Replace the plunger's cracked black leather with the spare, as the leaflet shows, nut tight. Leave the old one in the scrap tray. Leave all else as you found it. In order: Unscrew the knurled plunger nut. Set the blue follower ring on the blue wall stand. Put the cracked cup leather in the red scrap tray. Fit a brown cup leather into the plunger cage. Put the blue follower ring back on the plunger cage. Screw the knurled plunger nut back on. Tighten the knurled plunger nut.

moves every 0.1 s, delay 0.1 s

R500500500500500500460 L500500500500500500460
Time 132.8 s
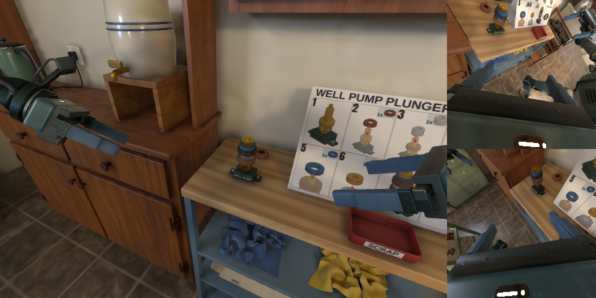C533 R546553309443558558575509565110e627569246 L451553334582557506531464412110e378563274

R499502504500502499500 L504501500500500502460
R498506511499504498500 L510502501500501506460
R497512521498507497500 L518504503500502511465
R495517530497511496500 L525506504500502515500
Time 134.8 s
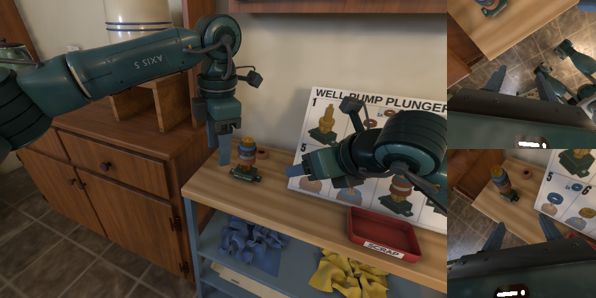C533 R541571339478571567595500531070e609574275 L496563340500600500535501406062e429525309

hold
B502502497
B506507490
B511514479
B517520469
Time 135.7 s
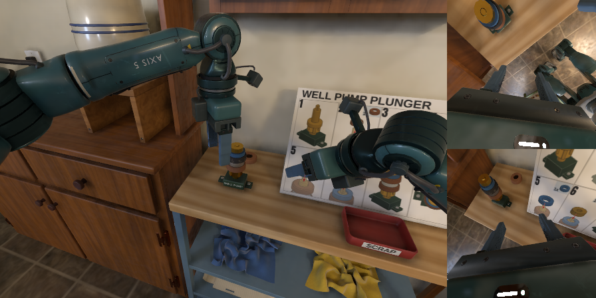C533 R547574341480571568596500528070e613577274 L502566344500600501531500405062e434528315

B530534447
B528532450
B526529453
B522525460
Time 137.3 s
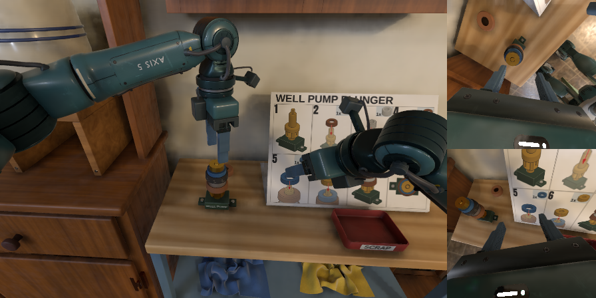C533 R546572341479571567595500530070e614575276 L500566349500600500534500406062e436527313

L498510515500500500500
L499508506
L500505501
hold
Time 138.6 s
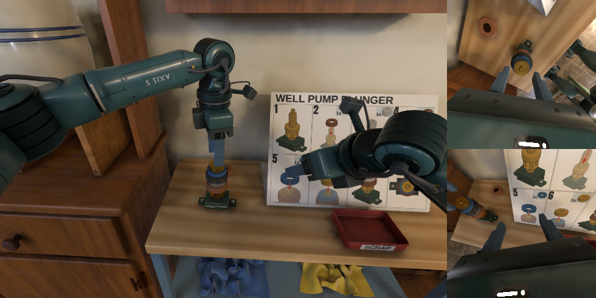C533 R546572341479571567595500530070e614575276 L499574353500600500524500403048e436531313

L500515501
L500511501500501500500
L500508500
hold
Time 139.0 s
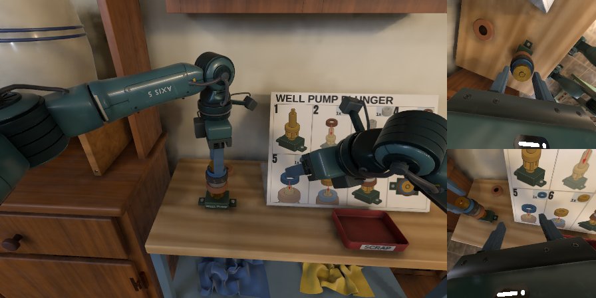C533 R546572341479571567595500530070e614575276 L500580353500600500520500402048e436534314

hold
hold
L500500500500500500460
L500500500500500500460
L500500500500500500460
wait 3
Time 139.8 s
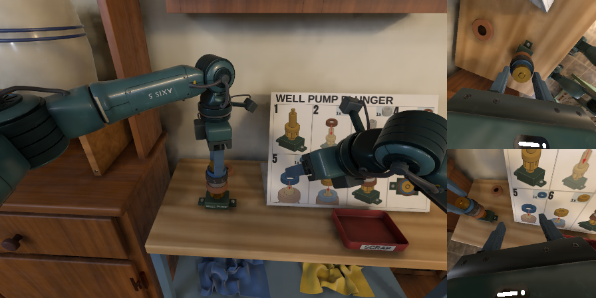C533 R546572341479571567595500530070e614575276 L500580353500600500520500402044e436534314

L500500500500500500460
hold
hold
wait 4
L500500500500495500500
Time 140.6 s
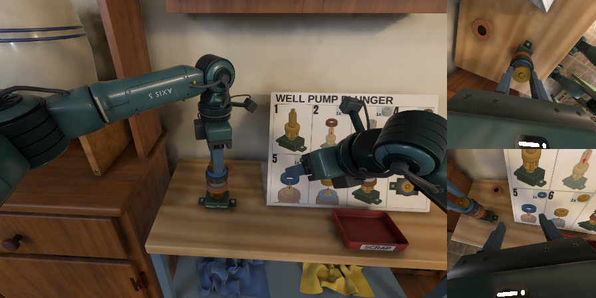C533 R546572341479571567595500530070e614575276 L500580353500600500520500402035e436534314

L500500500500489500500
L500500500500479500500
L500500500500470500500
L500500500500459500500
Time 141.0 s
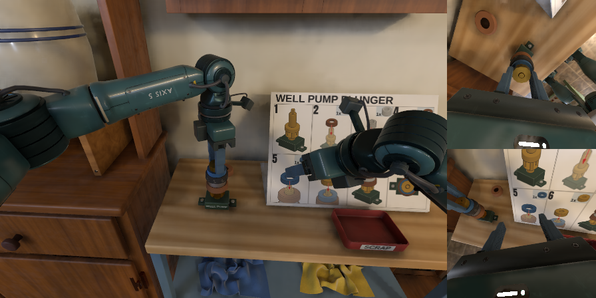C533 R546572341479571567595500530070e614575276 L500580353500600500546500411035e436534314

L500499500500450500500
L500499500500445500500
L500499501500444500500
L500499501500444500500
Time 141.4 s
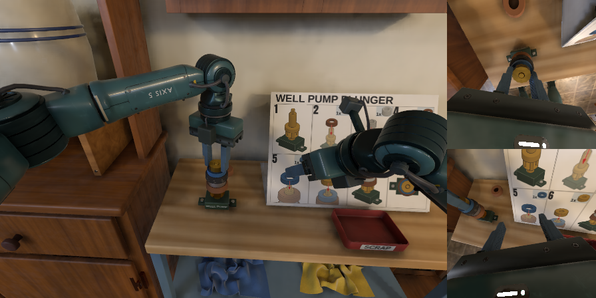C533 R546572341479571567595500530070e614575276 L500580353500600500595500468035e436533314

L499499501500444500500
L499499501500444500500
L499499501500444500500
L499499501501444500500
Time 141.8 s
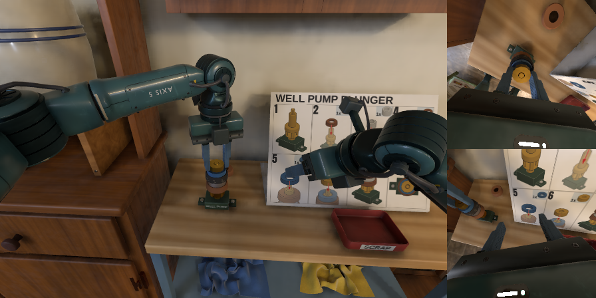C533 R546572341479571567595500530070e614575276 L500580353500600500589500546035e436532314

L499499501501444500500
L499499501501444500500
L499499500501443500500e499494499
L499499500501443500500
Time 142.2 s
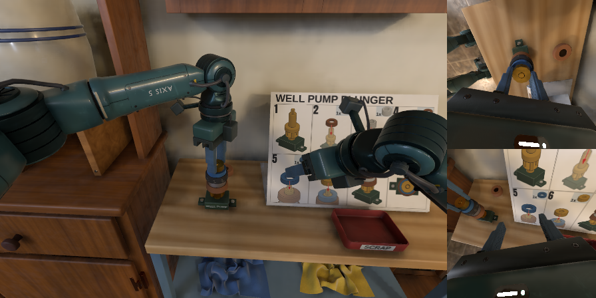C533 R546572341479571567595500530070e614575276 L500580353500600500527500596035e436531313

L499499500501448500500
L499499500501467500500
hold
hold
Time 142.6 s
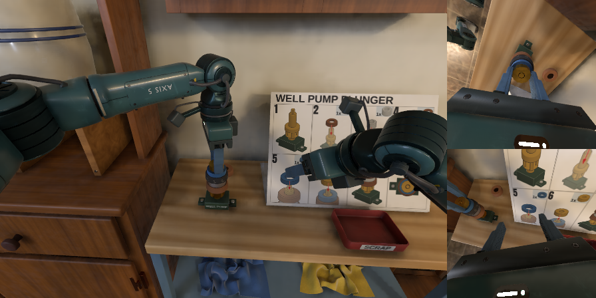C533 R546572341478571567595500530070e614575276 L500580353500600500478500598035e436530313

hold
L499499500500503500514
L499499500500508500511
L499499500501519500500
L500500500501531500500
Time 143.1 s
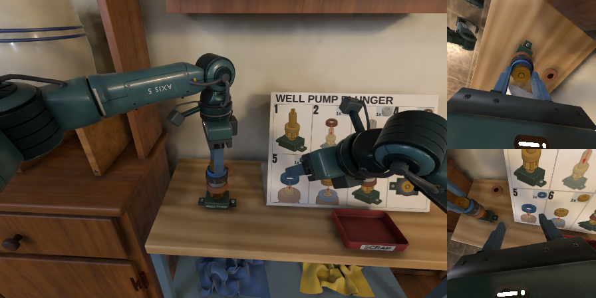C533 R546572341479571567595500530070e614575276 L499579353500600500485500599046e436530313

L500500500500544500500
L500500500500552501500
L500501500500556500500
L500501500500558500500
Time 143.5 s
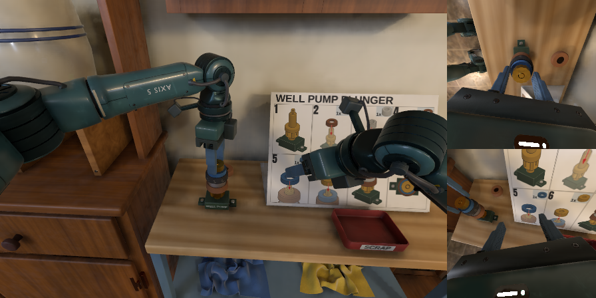C533 R546572341479571567595500530070e614575276 L499579353500600500540500592046e436531313

L500500500500558500500
L500500500500558501500
L500500500500557501500
L500500500500558500500
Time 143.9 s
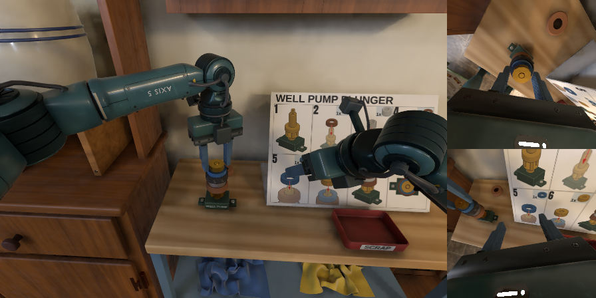C533 R546572341479571567595500530070e614575276 L499580353500600500598500521046e436533314

L500500500500557500500
L500500500500558500500
L500500500500557500500
L500500500500558500500
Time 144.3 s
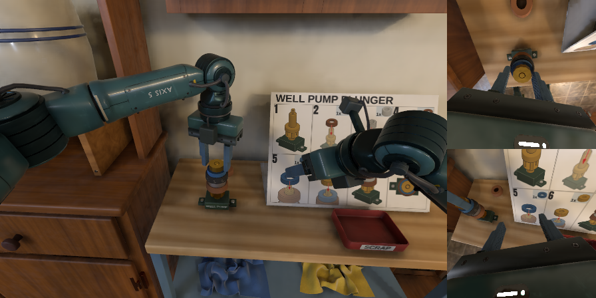C533 R546572341479571567595500530070e614575276 L499580353500600500587500451046e436533314

L500500500500558500500
L500500500500557500500
L500500500500557501500
L500500500500557501500
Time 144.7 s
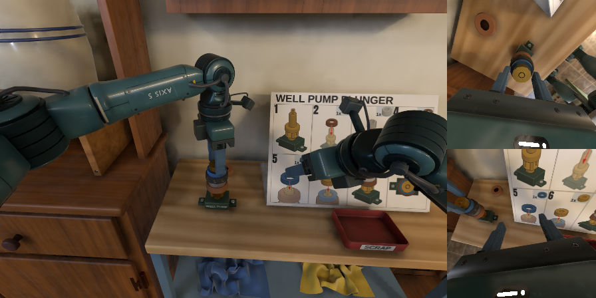C533 R546572341479571567595500530070e614575276 L499580353500600500512500401046e436535314

L500500500499558500500
L500500500499558500500
L500501500500558500500
L501501500500557500500
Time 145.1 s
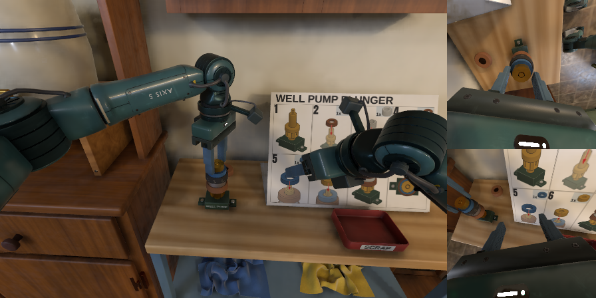C533 R546572341479571567595500530070e614575276 L499579353500600500442500419046e436535314

L500500500500557500500
L500500500500558500500
L500500500500558500500
L500500500500558500500
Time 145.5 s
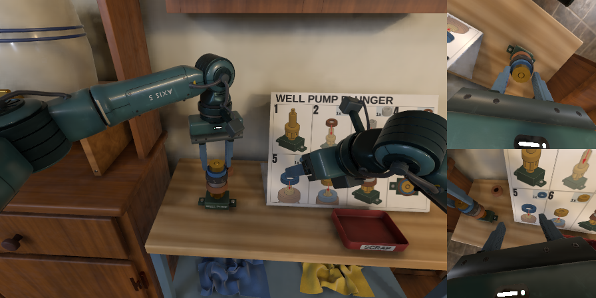C533 R546572341479571567595500530070e614575276 L500580353500600500401500489046e436536314

L500500500500557501500
L500500500500553501500
L500500500500535500500
hold
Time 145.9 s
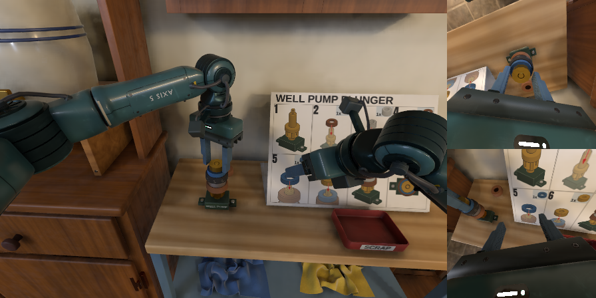C533 R546572341479571567595500530070e614575276 L500580353500600500428500570046e436536314

L500500500500502500500
L500500500
L500500500500500500460
L500500500500500500460
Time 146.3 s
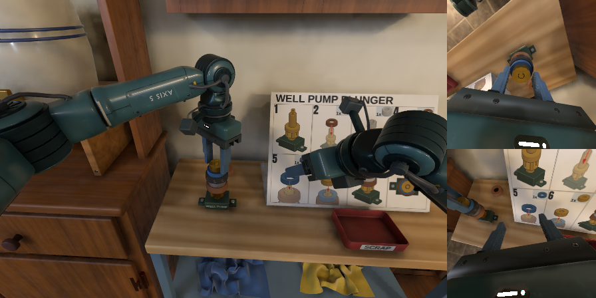C533 R546572341479571567595500530070e614575276 L500580353500600500432500573046e436536314

L500500500500500500460
L499500501500500500465
L499500500500497500500
L499500500500482500500
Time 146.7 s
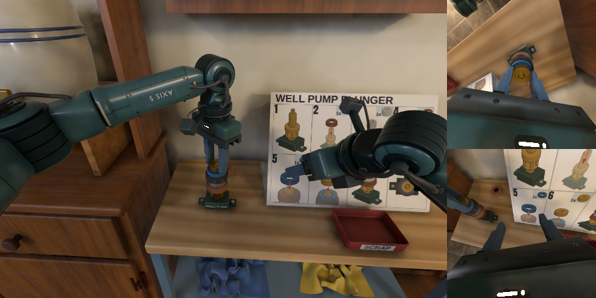C533 R546572341479571567595500530070e614575276 L500580353500600500432500573035e436536314

L500500500500465500500
L500500501500452500500
L499499501500446500500
L499499501500443500500
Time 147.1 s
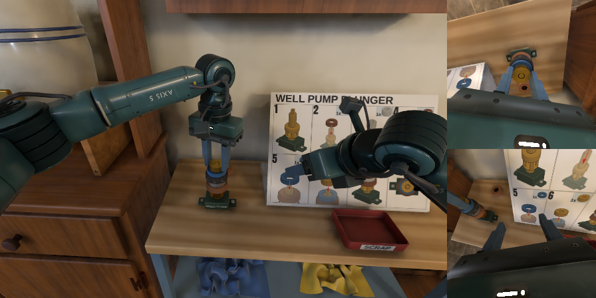C533 R546572341479571567595500530070e614575276 L500580353500600500404500528035e436536314

L499499501500443500500
L499499501500443500500
L499499501500442500500
L499499501500442500500e499495499
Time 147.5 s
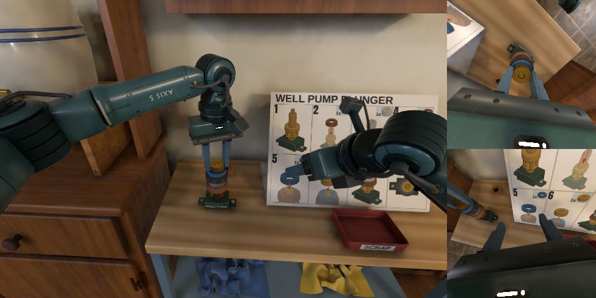C533 R546572341479571567595500530070e614575276 L500580353500600500414500449035e436536314

L499499501500442500500
L499499500500443500500
L499499500501442500500
L499499500501442500500
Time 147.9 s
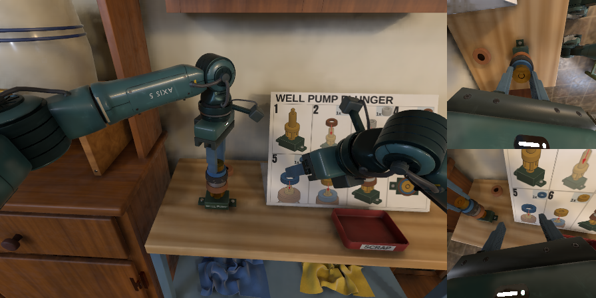C533 R546572341479571567595500530070e614575276 L500579353500600500471500404035e436534314

L499499500501442500500
L499499500501442500500
L499499500501442500500
L499499500500442500500
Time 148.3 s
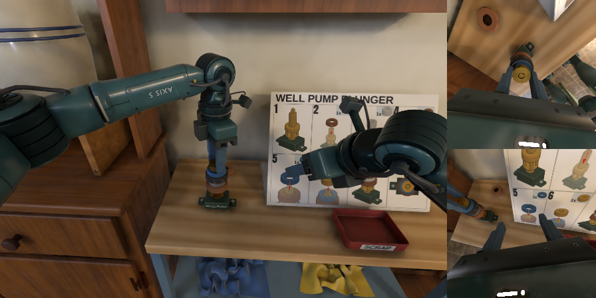C533 R546572341479571567595500530070e614575276 L500579353500600500561500421035e436534314

L499499500500443500500
L499499500500443500500
L499499500500443500500
L499499500500442500500
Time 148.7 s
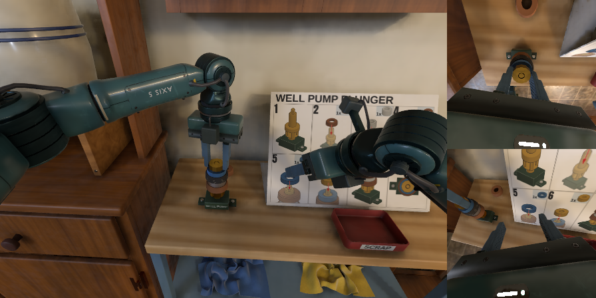C533 R546572341479571567595500530070e614575276 L500579353500600500598500481035e436533314

L499499500500442500500
L499499500500442500500
L499499500500442500500e500492499
L500499500500443500500
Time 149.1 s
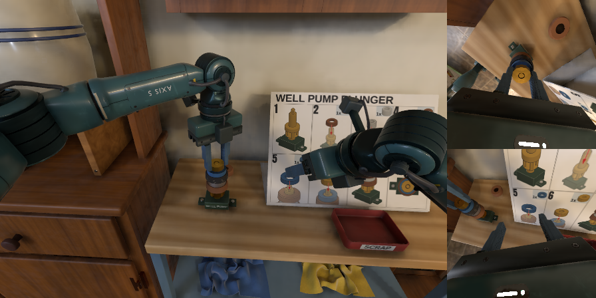C533 R546572341479571567595500530070e614575276 L500579353500600500573500568035e436531313

L500499500500442500500
L500499500500442500500
L500499500500446500500
L500499500500466500500
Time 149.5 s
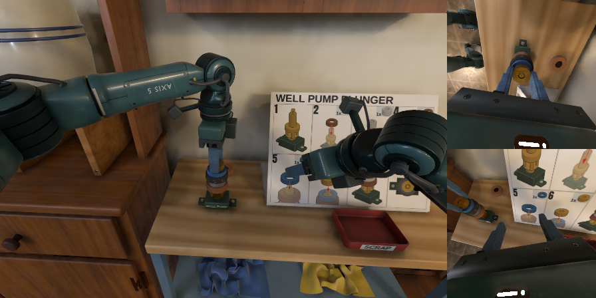C533 R546572341479571567595500530070e614575276 L500579353500600500498500600035e436530313

L500499500500487500500
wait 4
L500498500
hold
hold
L500498500500503500514
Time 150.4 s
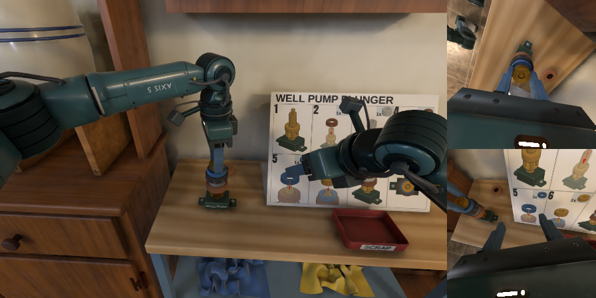C533 R546572341479571567595500530070e614575276 L500579353500600500478500598035e436529313

L500498500500508500511
L500499500500519500500
L500501500500531500500
L500501500500543500500
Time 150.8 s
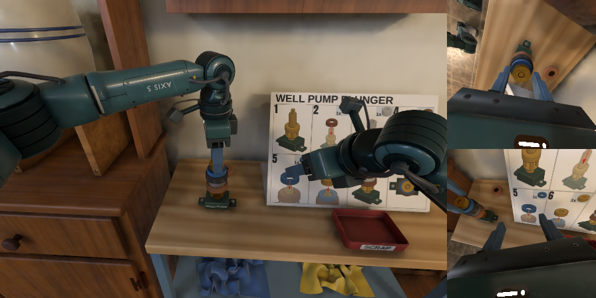C533 R546572341479571567595500530070e614575276 L500579353500600500498500600046e436530313

L500501500500552501500
L500500500500557501500
L500500500500557500500
L500500500500557500500
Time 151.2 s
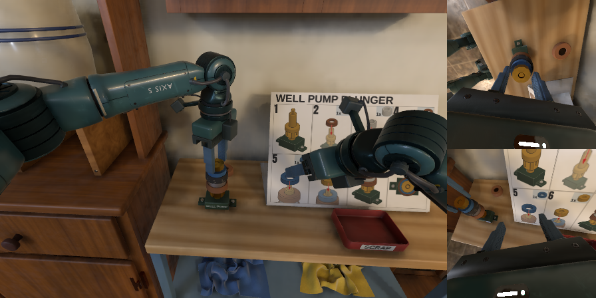C533 R546572341479571567595500530070e614575276 L500579353500600500567500575046e436531313

L500501500500558500500
L500500499500558500500
L500500500500557500500
L500500500500558500500
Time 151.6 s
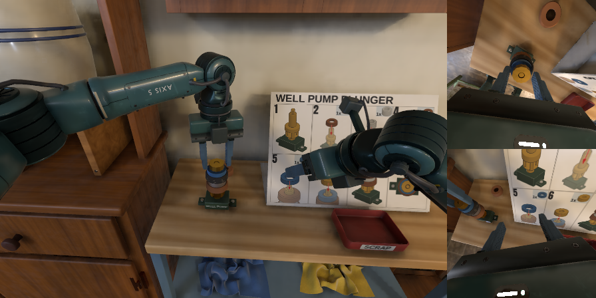C533 R546572341479571567595500530070e614575276 L500579353500600500599500511046e436532314

L500500500500558500500
L500500500500557500500
L500500500500557500500
L500500500500558501500
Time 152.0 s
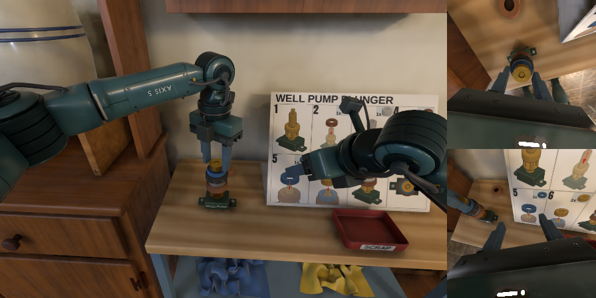C533 R546572341479571567595500530070e614575276 L500579353500600500567500426046e436533314

L500500500500558501500
L500500500500558500500
L500501500500558500500
L500500500500557500500
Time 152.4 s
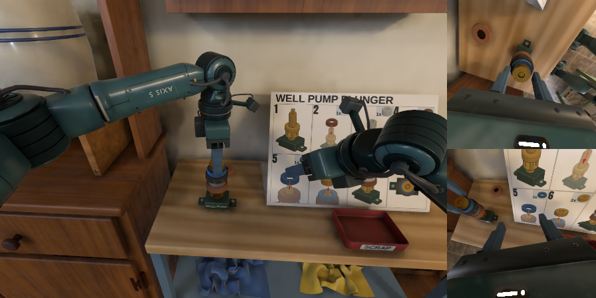C533 R546572341479571567595500530070e614575276 L500579353500600500500500400046e436534314

L500500500500557500500
L500500500500558500500
L500500500500558500500
L500500500499557501500
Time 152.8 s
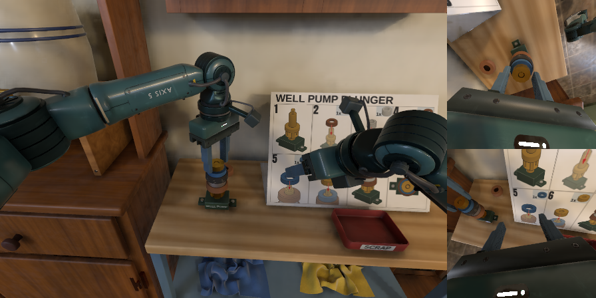C533 R546572341479571567595500530070e614575276 L500579353500600500426500433046e436535314

L500500500500557501500
L500500500500557500500
L500500500500558500500
L500500500500558500500
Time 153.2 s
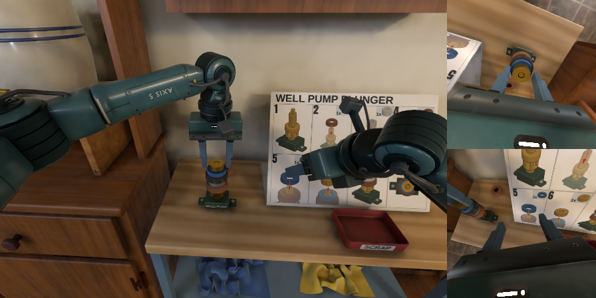C533 R546572341479571567595500530070e614575276 L500579353500600500402500520046e436536314

L500500500500554500500
L500500500500534501500
L500500500500513501500
hold
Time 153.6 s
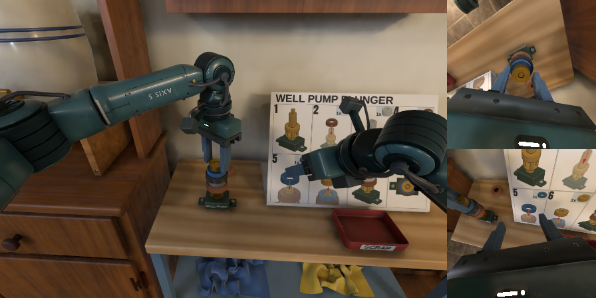C533 R546572341479571567595500530070e614575276 L500579353500600500432500573046e436536314

hold
hold
hold
L500501500
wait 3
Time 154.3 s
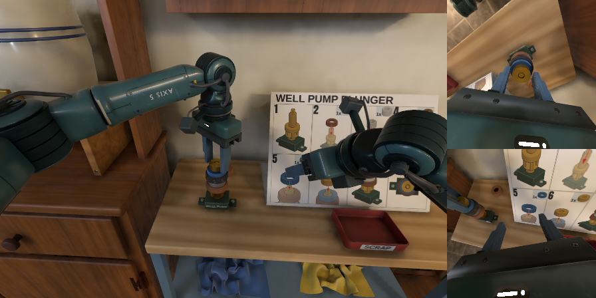C533 R546572341479571567595500530070e614575276 L500579353500600500432500573046e436536314

L500500500500500500460
L500500500500500500460
L500500500500500500460
L500500500500500500465
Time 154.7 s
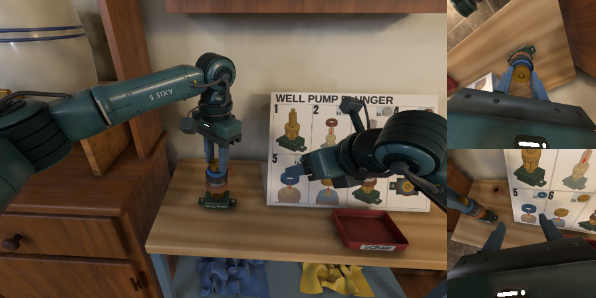C533 R546572341479571567595500530070e614575276 L500579353500600500432500573035e436536314

L500500500500497500500
L500500500500483500500
L500500500500466500500
L500500500500453500500
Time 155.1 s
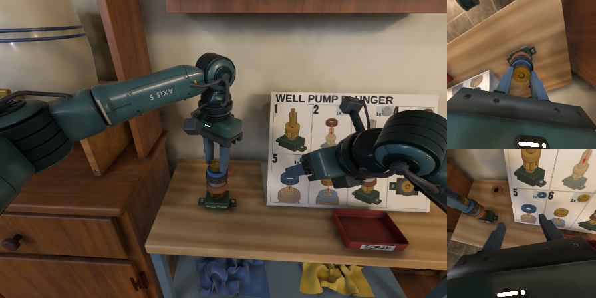C533 R546572341479571567595500530070e614575276 L500579353500600500416500555035e436536314

L500500500500446500500
L499500500500443499500
L499500500500442499500
L499500500500443500500
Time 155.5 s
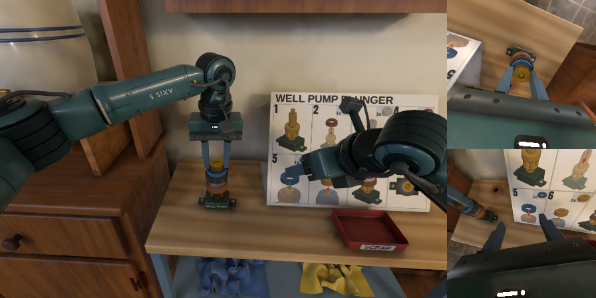C533 R546572341479571567595500530070e614575276 L500579353500600500402500478035e436536314

L499500500501442500500
L499500500501442500500
L499500500500442500500
L499500500500442500500e499494499
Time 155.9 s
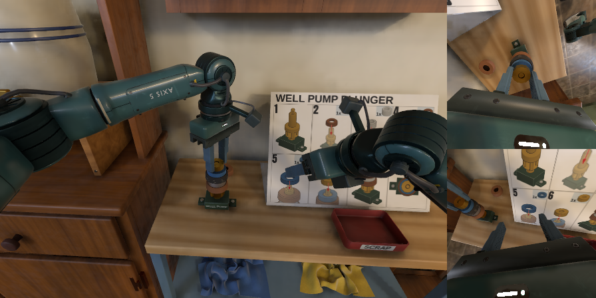C533 R546572341479571567595500530070e614575276 L500579353500600500443500418035e436535314

L499500500501443500500
L499500500501443500500
L499499500501442500500
L499499500501442500500
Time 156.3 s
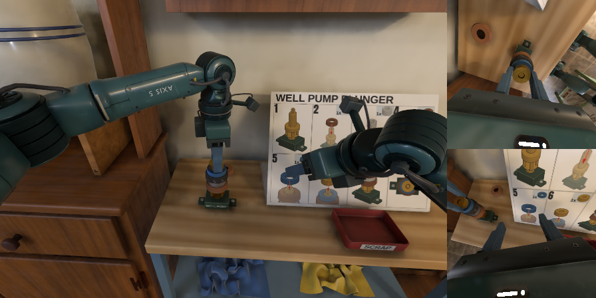C533 R546572341479571567595500530070e614575276 L500579353500600500522500403035e436533314

L499499500501443500500
L499499500501443500500
L499499500500442500500
L499499500500442500500
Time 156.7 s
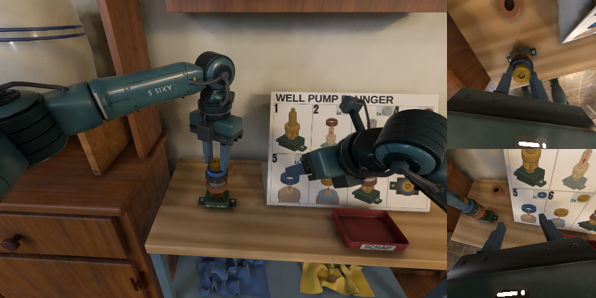C533 R546572341479571567595500530070e614575276 L500579353500600500587500451035e436533314

L499499500500442500500
L499499500500443500500
L499499500500442500500
L500499500500442500500
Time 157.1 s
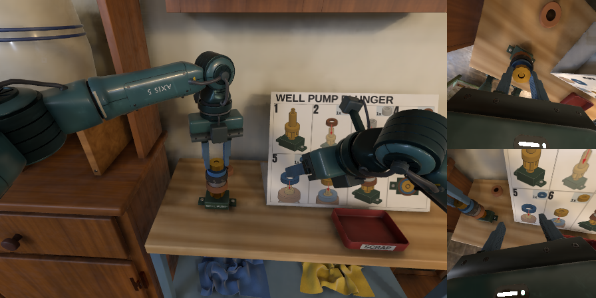C533 R546572341479571567595500530070e614575276 L500579353500600500591500542035e436532313

L500499500500442500500
L500499500500442500500
L500499500500442500500
L500499500500443500500
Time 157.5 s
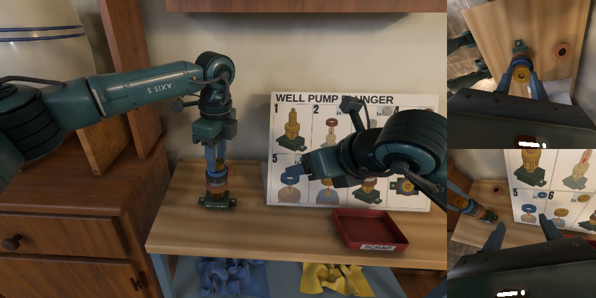C533 R546572341479571567595500530070e614575276 L500579353500600500529500596035e436530313

L500499500500447500500
L500499500500466500500
L500499500500487500500
hold
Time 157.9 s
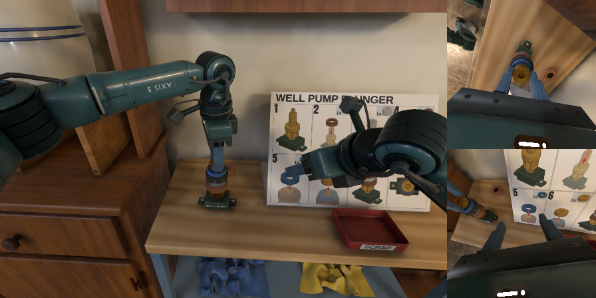C533 R546572341479571567595500530070e614575276 L500579353500600500479500598035e436530313

hold
L500499500500503500515
L500499500500507500511
L500499500500518500500
L500500500500530500500
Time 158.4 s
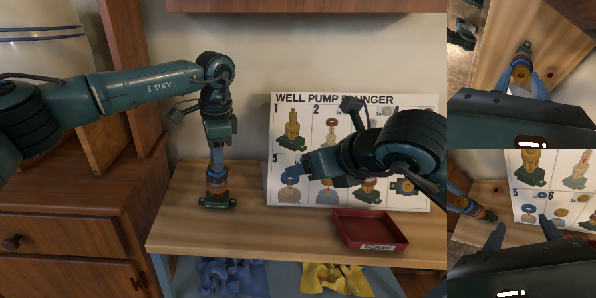C533 R546572341479571567595500530070e614575276 L500578353500600500483500599044e436530313

L500501500500542500500
L500501500500550500500
L500500500500553501500
L500500500500555501500
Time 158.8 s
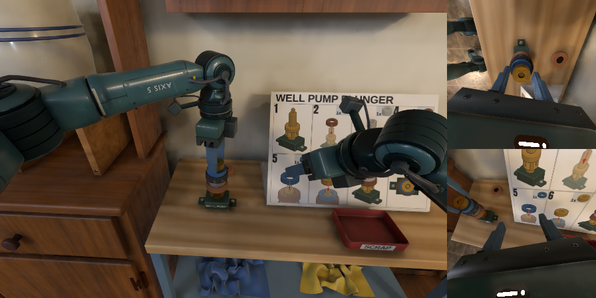C533 R546572341479571567595500530070e614575276 L500578353500600500547500588046e436531313

L500500500500555500500
L500501500500555500500
L500501500500555500500
L500500500500555500500
